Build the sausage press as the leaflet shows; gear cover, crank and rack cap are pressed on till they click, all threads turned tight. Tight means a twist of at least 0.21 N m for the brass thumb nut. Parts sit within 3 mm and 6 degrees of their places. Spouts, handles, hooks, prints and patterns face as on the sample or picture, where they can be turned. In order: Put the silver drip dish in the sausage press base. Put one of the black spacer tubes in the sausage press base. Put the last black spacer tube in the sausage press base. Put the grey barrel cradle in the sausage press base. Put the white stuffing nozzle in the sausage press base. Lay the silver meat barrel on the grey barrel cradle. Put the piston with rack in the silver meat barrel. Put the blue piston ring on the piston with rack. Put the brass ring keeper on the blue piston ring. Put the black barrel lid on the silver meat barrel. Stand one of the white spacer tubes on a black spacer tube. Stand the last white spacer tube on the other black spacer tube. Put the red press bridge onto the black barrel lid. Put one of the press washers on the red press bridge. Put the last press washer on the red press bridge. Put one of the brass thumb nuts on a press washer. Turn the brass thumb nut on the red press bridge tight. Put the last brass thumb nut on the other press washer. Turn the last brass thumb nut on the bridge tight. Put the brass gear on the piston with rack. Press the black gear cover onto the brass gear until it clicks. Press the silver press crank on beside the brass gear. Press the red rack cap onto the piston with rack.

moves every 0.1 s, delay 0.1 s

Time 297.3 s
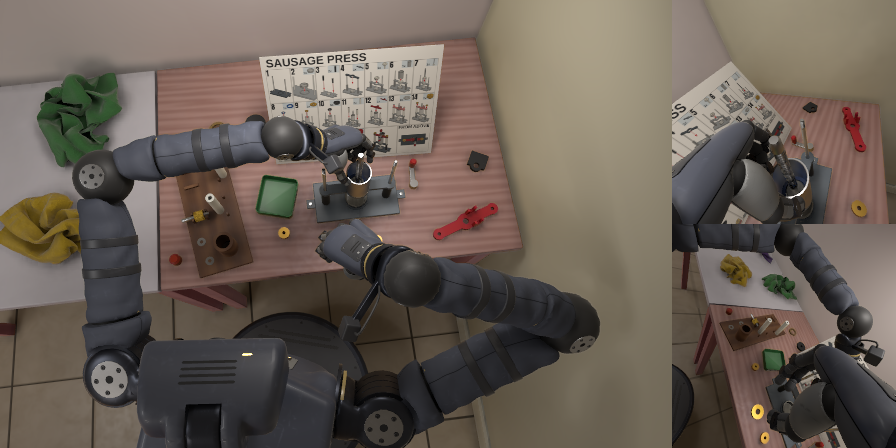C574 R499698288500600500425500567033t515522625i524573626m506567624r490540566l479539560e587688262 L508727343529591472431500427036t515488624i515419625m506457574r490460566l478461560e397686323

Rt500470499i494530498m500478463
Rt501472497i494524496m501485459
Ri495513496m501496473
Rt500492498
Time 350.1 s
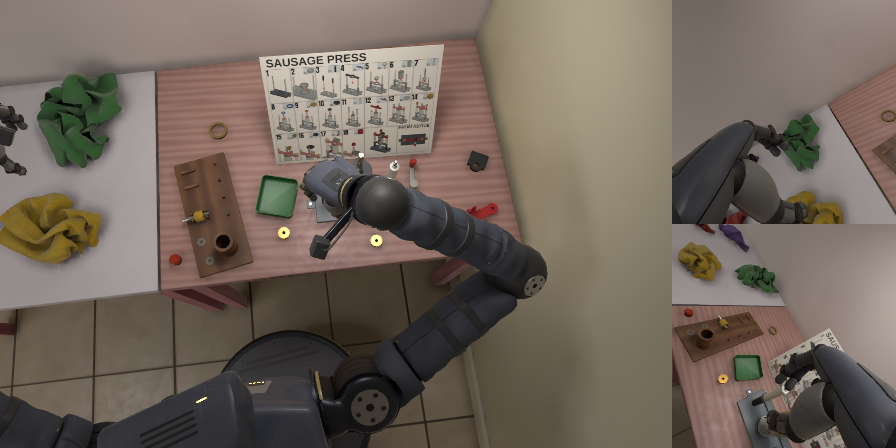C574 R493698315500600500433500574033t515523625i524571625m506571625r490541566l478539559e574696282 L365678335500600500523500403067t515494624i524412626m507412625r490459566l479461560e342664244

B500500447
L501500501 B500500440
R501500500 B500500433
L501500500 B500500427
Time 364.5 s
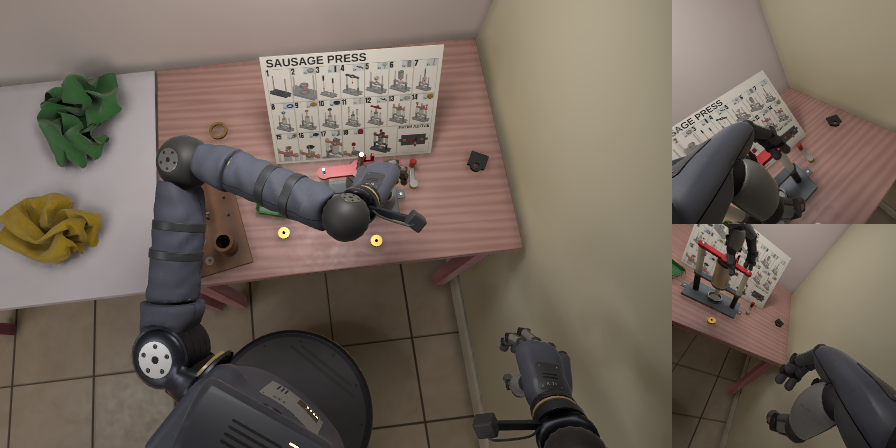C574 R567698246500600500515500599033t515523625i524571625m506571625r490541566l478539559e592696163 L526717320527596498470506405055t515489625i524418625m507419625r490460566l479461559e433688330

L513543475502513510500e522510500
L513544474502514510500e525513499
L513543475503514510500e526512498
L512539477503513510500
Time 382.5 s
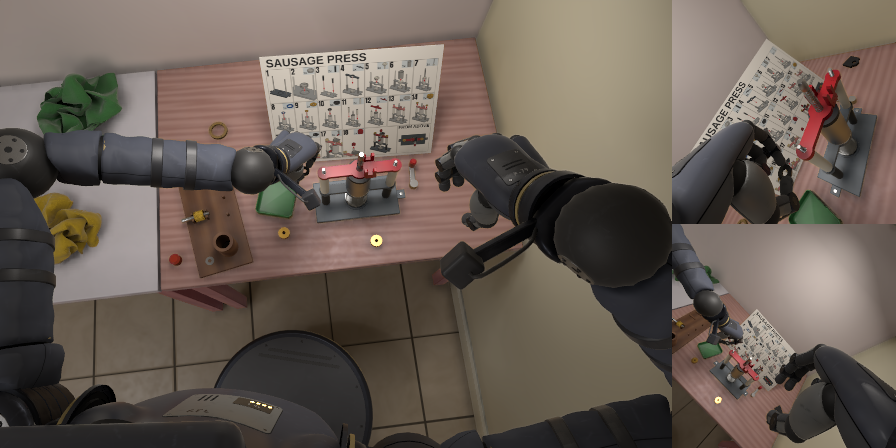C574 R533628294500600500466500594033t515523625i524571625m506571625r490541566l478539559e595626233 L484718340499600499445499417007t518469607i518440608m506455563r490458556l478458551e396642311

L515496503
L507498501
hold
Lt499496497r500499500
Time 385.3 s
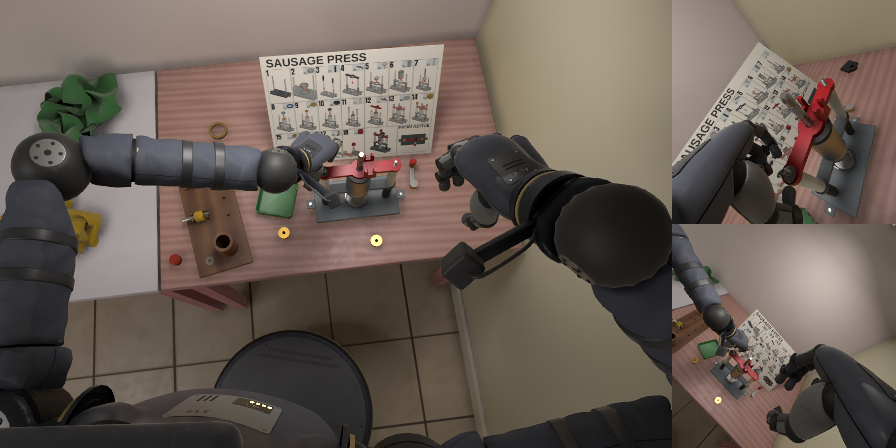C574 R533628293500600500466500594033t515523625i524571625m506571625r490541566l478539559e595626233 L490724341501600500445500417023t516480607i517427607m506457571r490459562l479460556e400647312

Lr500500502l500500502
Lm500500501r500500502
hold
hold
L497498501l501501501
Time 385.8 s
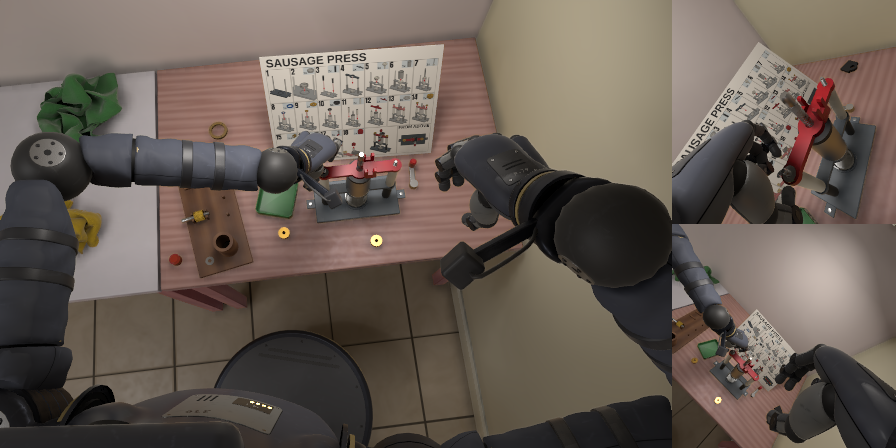C574 R533628293500600500466500594033t515523625i524571625m506571625r490541566l478539559e595626233 L490724341501600500445500417024t516480606i517426607m506457574r490460566l478460559e400647312

L491495504
L483497502500497500500
L474505494500493500500
L466513486500489500500e476506496
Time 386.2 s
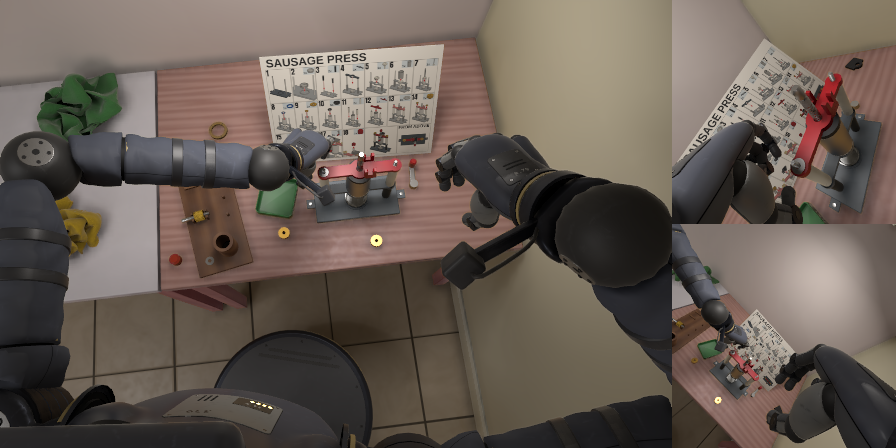C574 R533628293500600500466500594033t515523625i524571625m506571625r490541566l478539559e595626233 L485724342501600500447500415024t516480606i517426607m506457574r490460566l479461560e397646311

L460516481500486500500
L457518479500485500500
L456519479500485500500
L455519479500485501500e472513489
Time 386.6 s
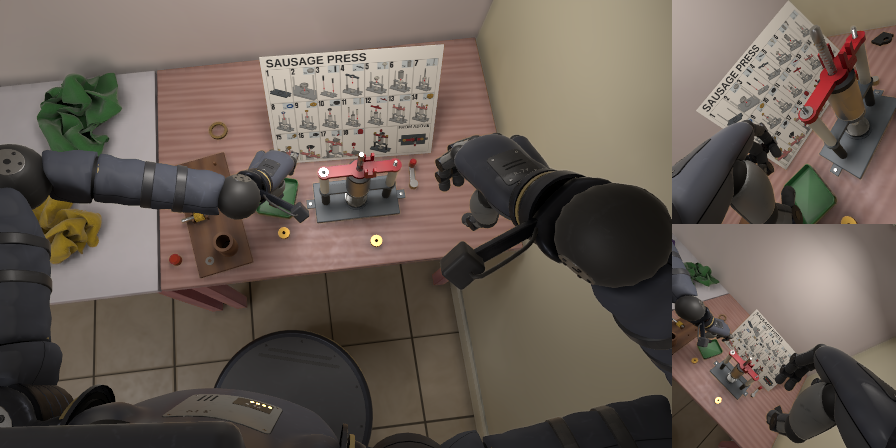C574 R533628293500600500466500594033t515523625i524571625m506571625r490541566l478539559e595626233 L465732333501600500468501405024t516480606i517426607m506457574r490460566l479461560e381652308

L455519479500485501500e473511488
L456519479500484501500e473512487
L456519479499484500500e474513485
L456519480499485500500
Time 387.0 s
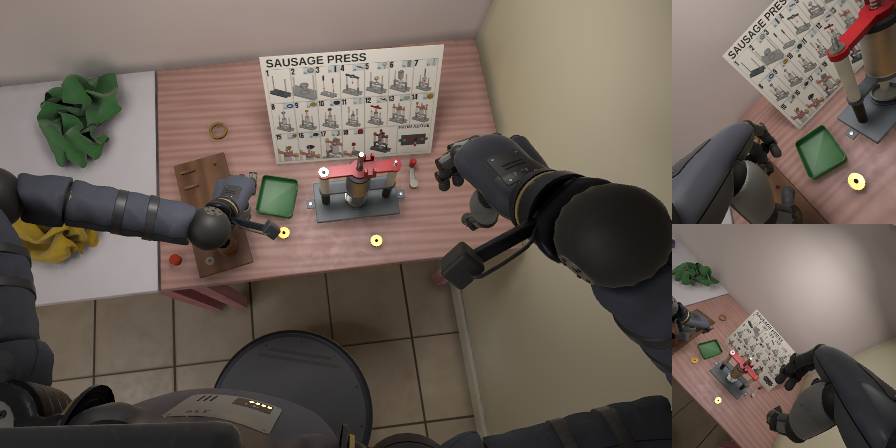C574 R533628293500600500466500594033t515523625i524571625m506571625r490541566l478539559e595626233 L446740324501600500491500400024t516480606i517426607m506457574r490460566l479461560e370657302

L456519480500485500500
L459523478500485501500
L463528477500486501500e484516484
L471534476500488501500e492520487
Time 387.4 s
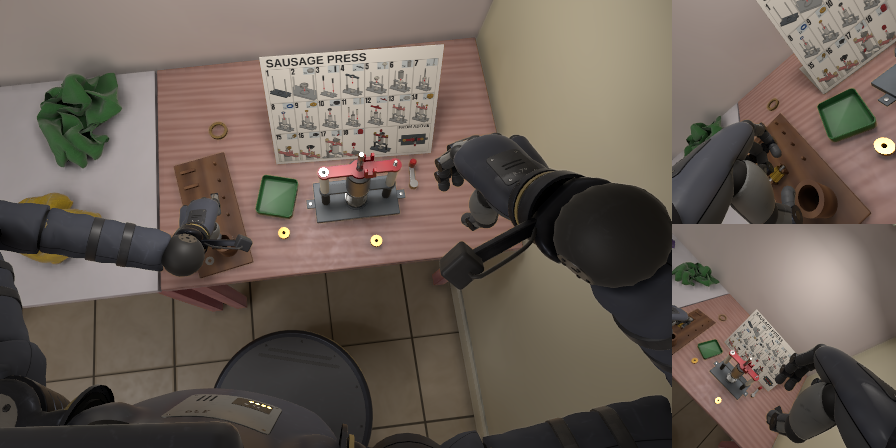C574 R533628293500600500466500594033t515523625i524571625m506571625r490541566l478539559e595626233 L428749316500600500513500401024t516480606i517426607m506457574r490460566l479461560e360664294

L480538477500490500500e499523490
L488538479500491500500e504525492
L492533482500493500500e507522494
L495525486500496500500
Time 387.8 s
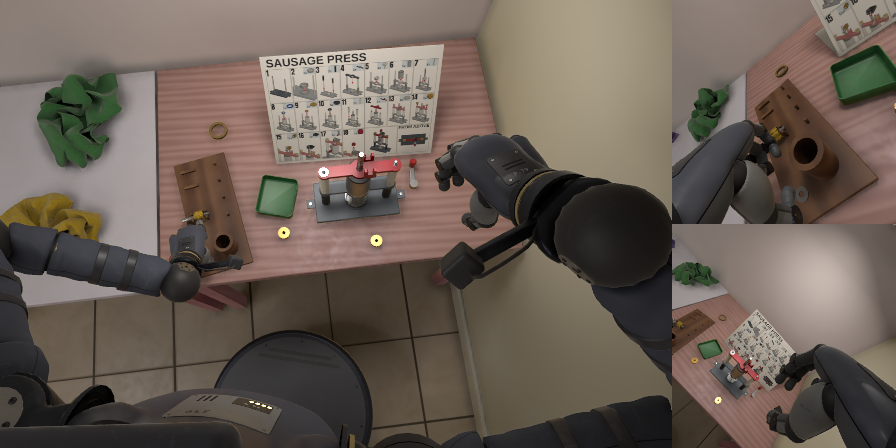C574 R533628293500600500466500594033t515523625i524571625m506571625r490541566l478539559e595625232 L421765307500600500526500403024t516480606i517426607m506457574r490460566l479461560e360674290

L497517491500497500500
L499509495
L499503498
hold
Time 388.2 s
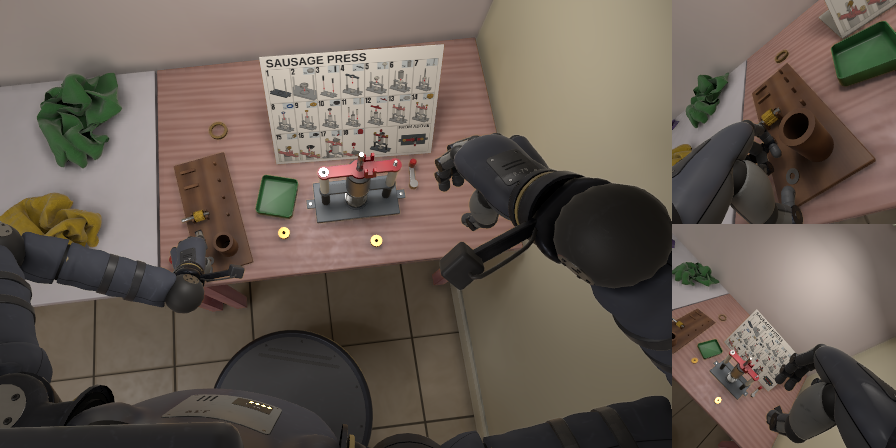C574 R533628293500600500466500594033t515523625i524571625m506571625r490541566l478539559e595626232 L421770304500600500528500404024t516480606i517426607m506457574r490460566l479461560e361677289

L500500500
hold
L500503500
L500508500
L500511500
L500511500
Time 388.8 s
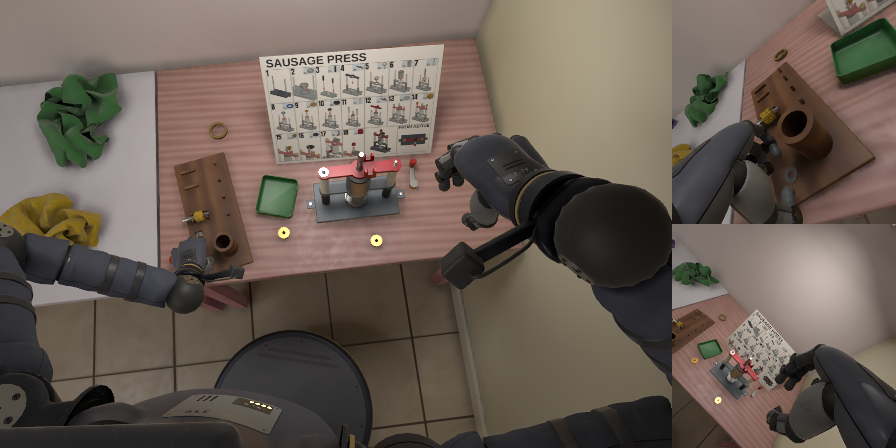C574 R533628293500600500466500594033t515523625i524571625m506571625r490541566l478539559e595626232 L421771304500600500528500404024t516480606i517426607m506457574r490460566l479461560e362678289

L500508500
L500504500
hold
hold
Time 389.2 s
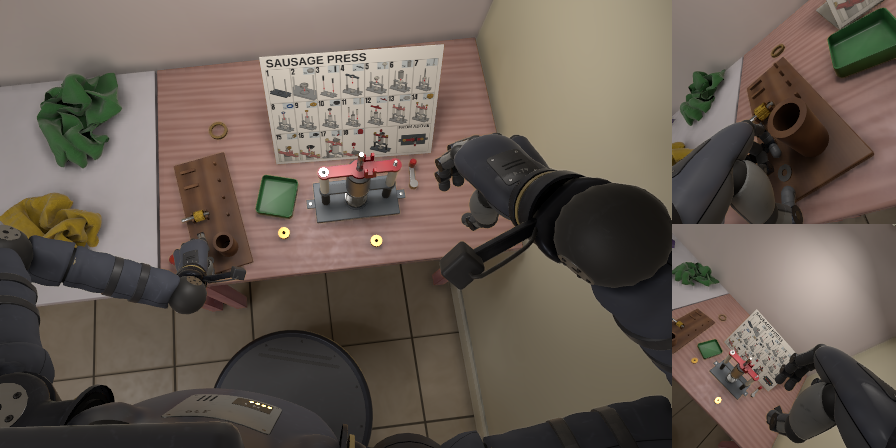C574 R533628293500600500466500594033t515523625i524571625m506571625r490541566l478539559e595626232 L420775304500600500528500404024t516480606i517427607m506457574r490460566l479461560e363680289

Lt501496500i501505500
hold
Lt501496500
Lt500497500i500504500
Li500504500
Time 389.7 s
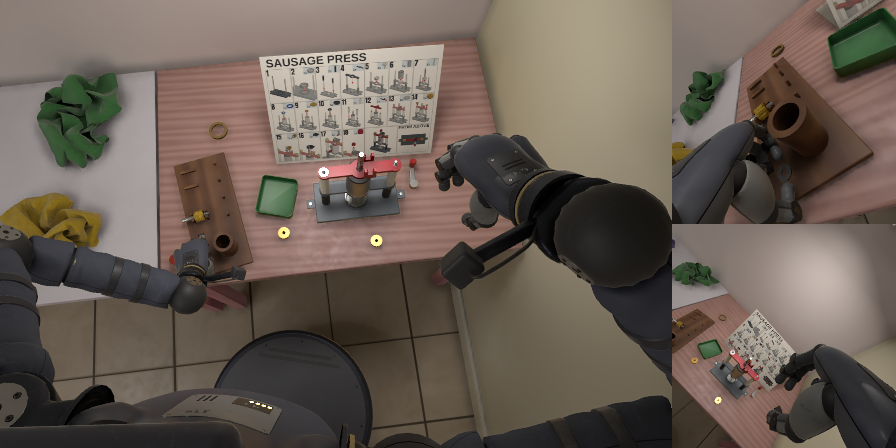C574 R533628293500600500466500594033t515523625i524571625m506571625r490541566l478539559e595626232 L421775304500600500528500404017t517476606i517432607m506457574r490460566l479461560e363680289

Lt500498500i500504501
Lt500497500i500504501
Lt501497500i501505500
Lt501496500i501505500
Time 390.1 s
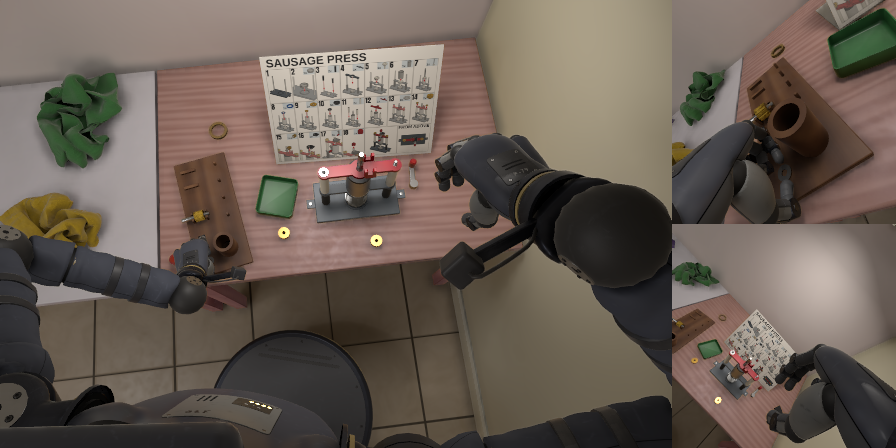C574 R533628293500600500466500594033t515523625i524571625m506571625r490541566l478539559e595626232 L421775304500600500528500404011t517472606i518437608m506457574r490460566l479461560e363680289

Lt501496500i501505500
Li500505500
Lt500500499i500501499
L500501500499500501500t500498498i501503498m500500499r500500498l500499499
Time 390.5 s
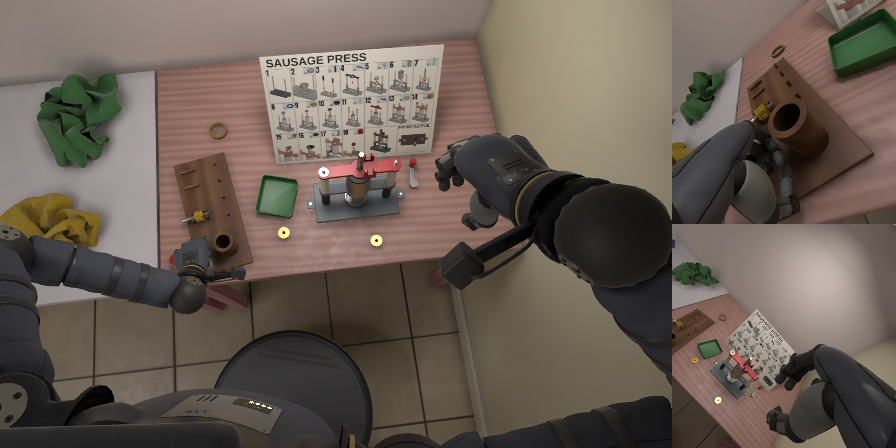C574 R533628293500600500466500594033t515523625i524571625m506571625r490541566l478539559e595626232 L421775304500600500528500404008t518471607i518440608m506457574r490460566l479461560e363680289

Lt500495497i501505497m500500497r500500497l500500497
L500500500500500500500
Li501506497m500500497r500500497l501500497
Lm500500497r500500497
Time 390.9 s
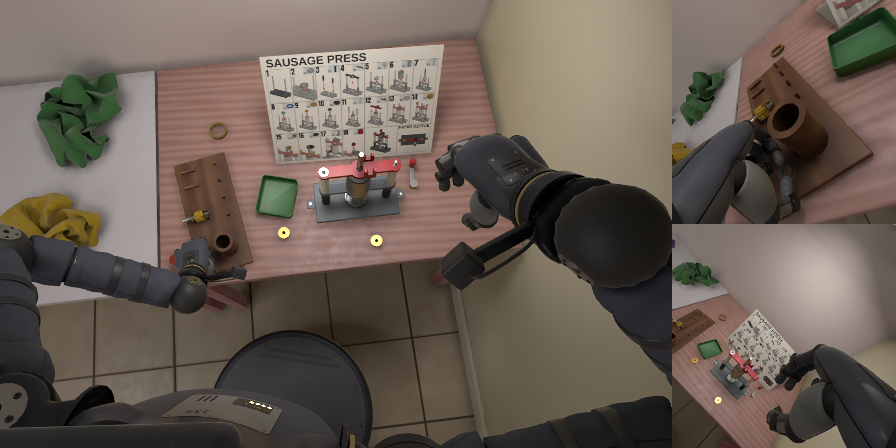C574 R533628293500600500466500594033t515523625i524571625m506571625r490541566l478539559e595626232 L421775304500600500528500404007t519470607i518439608m507457571r490460563l479461557e363680289

Lm500500497l501499498
L500497500m500500497r500500497l500500498
L500490500500501500500
L501478500500505500500m500500497r500499497l500500498e492485504
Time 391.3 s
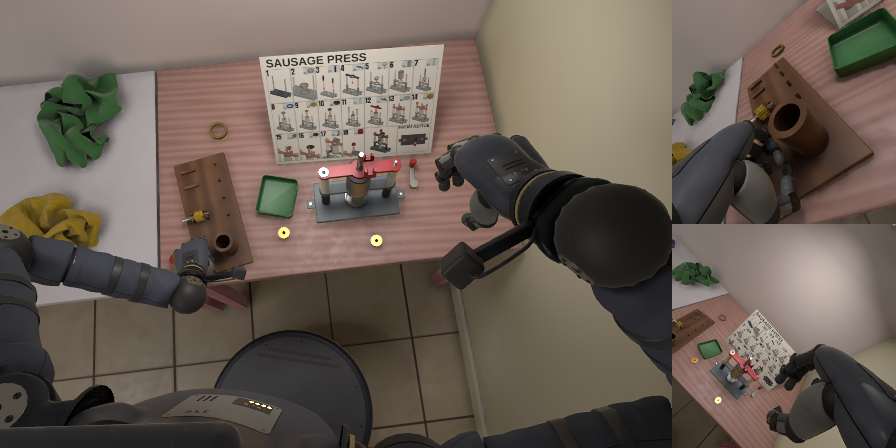C574 R533628293500600500466500594033t515523625i524571625m506571625r490541566l478539559e595626232 L421774304500600500528500404007t519469607i518439608m507457567r490460560l479460554e363680289

L501467499500510500500e487476504
L505459500500513500500t498496497m500500497r500499498l500499498e484472503
L512456501500514500500e488473504
L522459504500514500500m500499498r499499499l500499499e499477510
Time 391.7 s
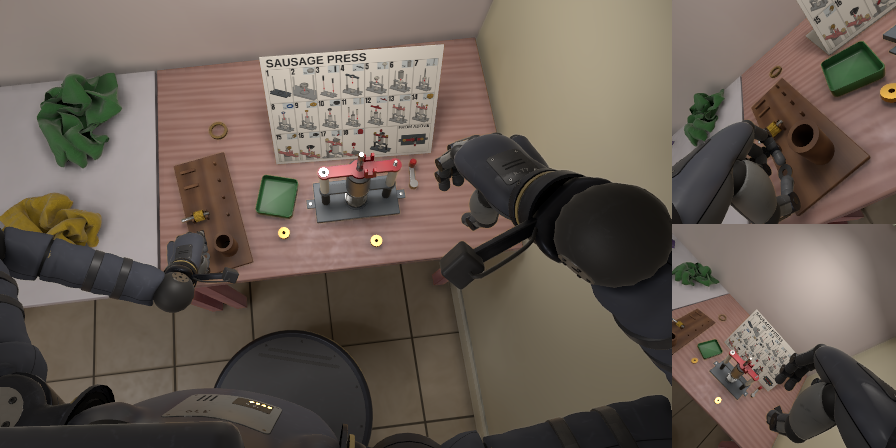C574 R533628293500600500466500594033t515523625i524571625m506571625r490541566l478539559e595626233 L423757304500600500511500401007t518469607i518439608m507457564r491459557l479460552e357668290

L533465509500512500500e513484516
L541471512500510500500e523488521
L545473514500509500500m500499500r500499499l500499499e529489523
L545474514500509500500e532489522
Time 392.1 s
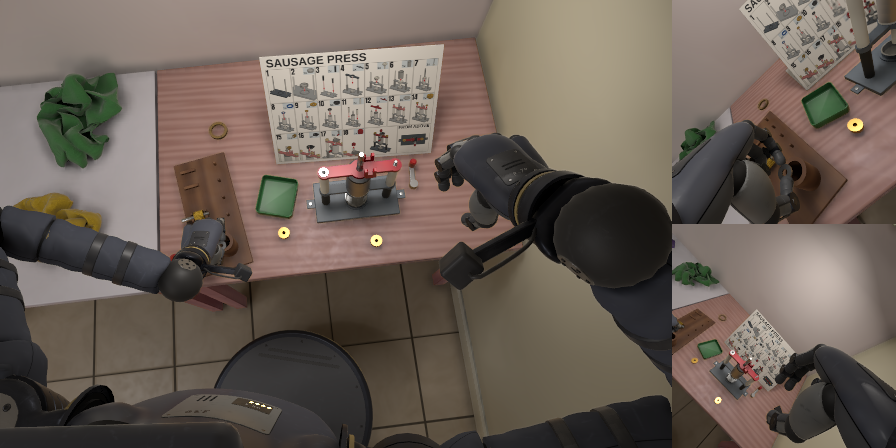C574 R533628293500600500466500594033t515523625i524571625m506571625r490541566l478539559e595626233 L437745308500600500496500400007t518469607i518439608m507456563r490458557l478459551e362663296

L545474513500508500500e533489520
L545473513500508500500e533487518
L545473513500509500500e533486516
L546473514500509499500e532485514
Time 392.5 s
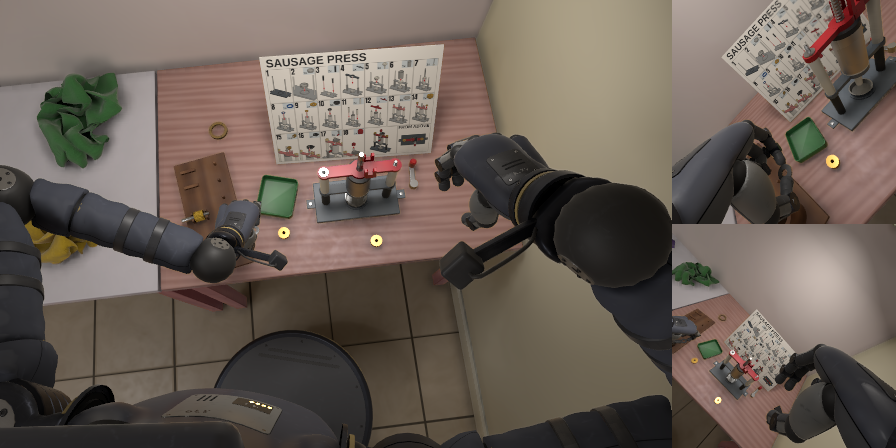C574 R533628293500600500466500594033t515523625i524571625m506571625r490541566l478539559e595626233 L456733313500600500484500401008t518469607i518439608m507455563r490458556l478458551e376658305

L546474514500508499500e534485512
L545473514500508500500e534485510
L545473513500509500500e533485508
L545473513500509499500e532485506
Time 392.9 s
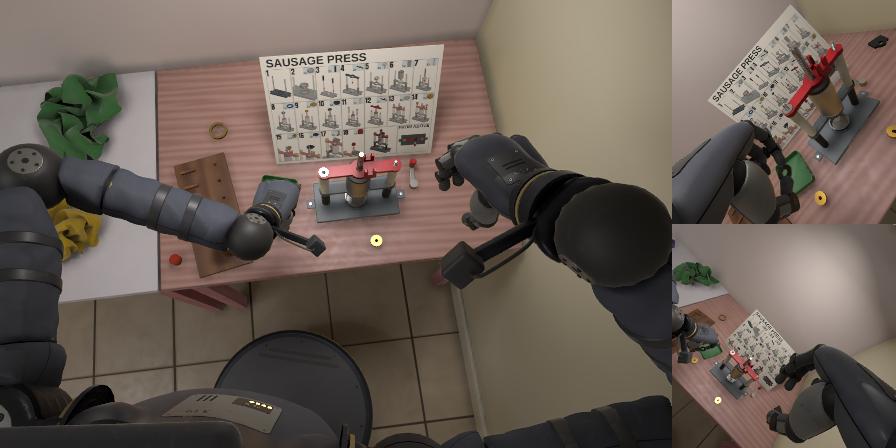C574 R533628293500600500466500594033t515523625i524571625m506571625r490541566l478539559e595625232 L478721319500600500470500405008t518469607i518439608m507455563r490458556l478458551e394650311

L545474513500509499500e531484505
L545475514500509500500
L546476516500508500500
L546483520500508499500
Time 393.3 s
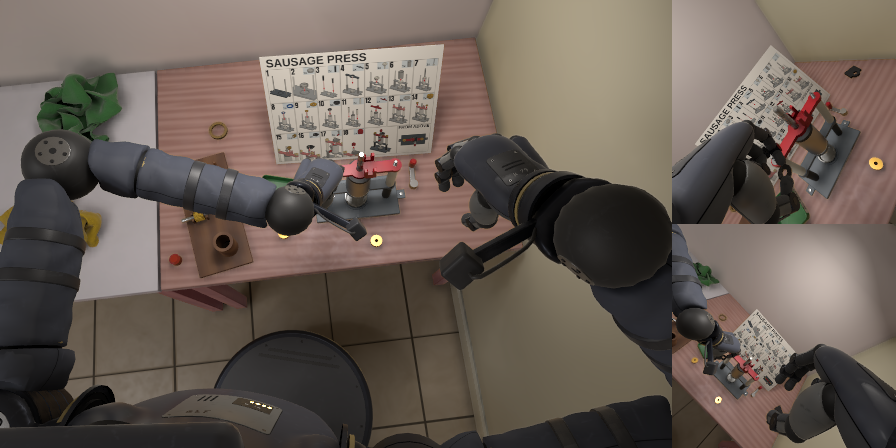C574 R533628293500600500466500594033t515523625i524571625m506571625r490541566l478539559e595626233 L495711324499600500459500409008t518469607i518439608m507455563r490458556l478458551e404645312

L546494523500508499500
L543504527501507500500e538504495
L540513530501506500500e536517492
L534518529501505499500e531532490
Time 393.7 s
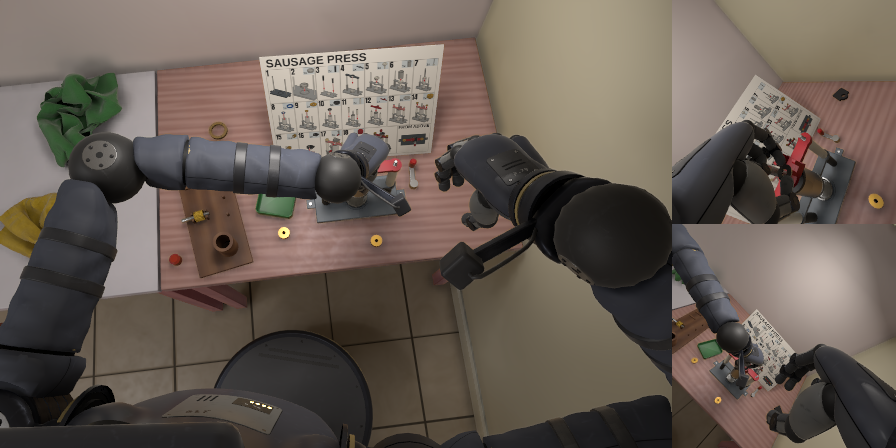C574 R533628293500600500466500594033t515523625i524571625m506571625r490541566l478539559e595625232 L517710336499600500448499414008t518469607i518439608m507455563r490458556l478458551e424647309

L527519525500503499500e527534488
L519516519501502500500
L512511513501502500500
L506506507
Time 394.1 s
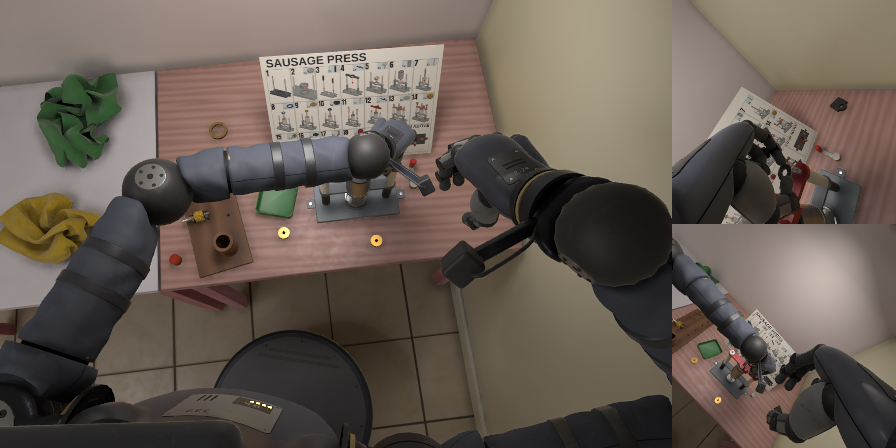C574 R533628294500600500466500594033t515523625i524571625m506571625r490541566l478539559e595625232 L526716344499600500445499417008t518469607i518439608m507455563r490458556l478458551e435656305

hold
L500501501
hold
hold
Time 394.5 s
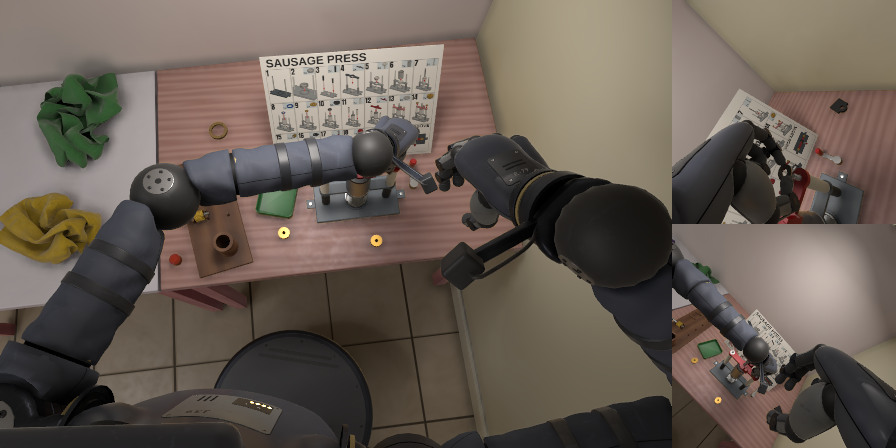C574 R533628293500600500466500594033t515523625i524571625m506571625r490541566l478539559e595625232 L527717345500600500445500417008t518469607i518439608m507455563r490458556l478458551e436657304

L499505500
L499510501501500500500e499511498
L499513501e500514497
L499512500e501512497
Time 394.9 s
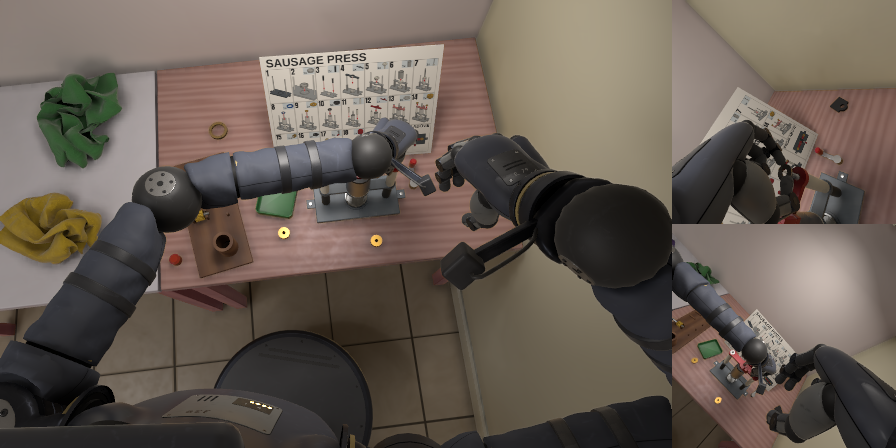C574 R533628293500600500466500594033t515523625i524571625m506571625r490541566l478539559e595626232 L527720345500600501445500417008t518469607i518439608m507455563r490458556l478458551e436659304

L500509500e501508497
L500507500
L500505500
L500505500
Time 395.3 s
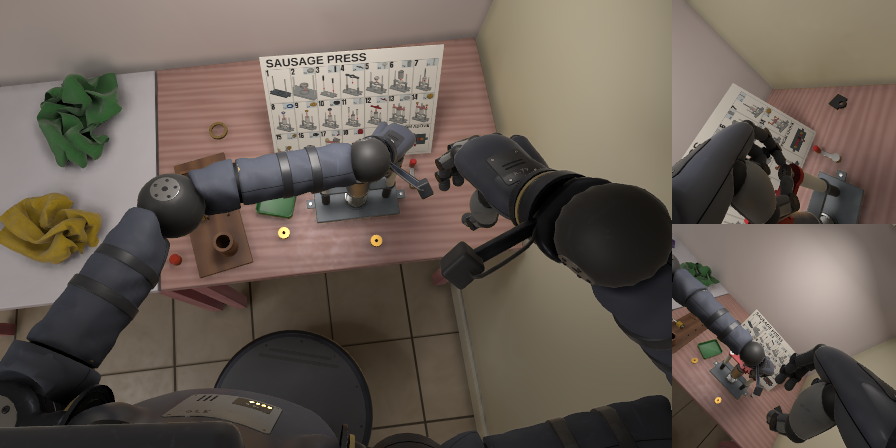C574 R533628293500600500466500594033t515523625i524571625m506571625r490541566l478539559e595626233 L527723346500600501444500417008t518469607i518439608m507455563r490458556l478458551e436663303

hold
hold
hold
R496501506500499500500t500492500i500508500m500508500 Lt499498499i500504498
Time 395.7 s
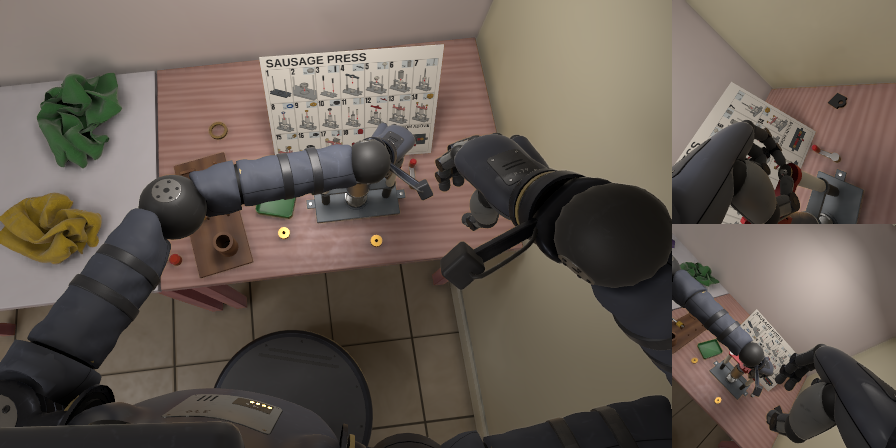C574 R533628293500600500466500594033t515523625i524571625m506571625r490541566l478539559e595626233 L527725346500600501444500417008t518469607i518439608m507455563r490458556l478458551e436664302

R491502514500497500500 Lt500501500i500501500
R483504526500495500500t500493500 Lt500502500i500498500
R477505535500493500500 Lt500503500i500497500
R473506541500492500500 Lt499505500i499493500m500501502r500501502l500501501
